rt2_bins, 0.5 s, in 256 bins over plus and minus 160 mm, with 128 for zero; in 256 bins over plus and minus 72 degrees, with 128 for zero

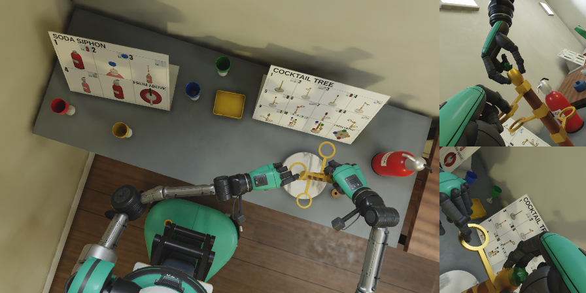R 540 -380 362, -1 0 -100, 76 64 -1, 26, tips 14 26 124, 24 67 125, 6 67 125, -10 40 65, -21 39 59. L 503 -260 287, 35 -62 -71, -36 61 -71, 40, tips 15 -9 124, 15 -84 125, 7 -44 74, -10 -40 66, -21 -39 59. Base. Camera 469 -32 1414, 6 1 -100, 29 -96 1

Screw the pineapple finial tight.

0 128 128 128 128 129 25 230 129 135 126 128 125 127 127 125 127 128 128 125 128 128 125 128 128 128 128 128 128 150 128 128 128 128 128 128 128 128 128 128 128 128 128 128 128 128 128 128
